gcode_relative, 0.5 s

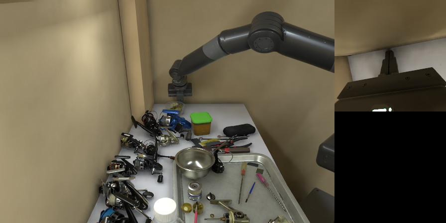R 775 249 779, 35 -32 -88, -67 -74 1, 0. Camera -125 1036 1295, 71 -56 -43, -63 -78 -5

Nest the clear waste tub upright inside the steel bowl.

G91 G1 X-17.3 Y27.8 Z57.3 A1.4 B1.5 C4.3 S0.3
